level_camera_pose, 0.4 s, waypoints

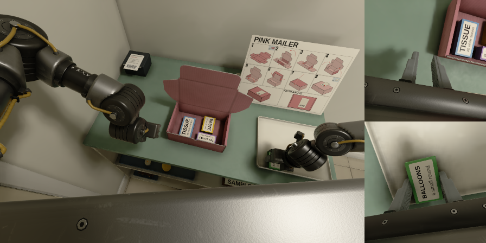R 382 707 217, 5 97 22, 98 0 -22, 49. L -120 599 313, 12 88 47, 97 0 -25, 24. Base. Camera 729, 0 87 49, 100 0 0
R596677304505597522598500478049 L470650328512588547597500475024 B500500500

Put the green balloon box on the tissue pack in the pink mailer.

R596673304505597522598500478047
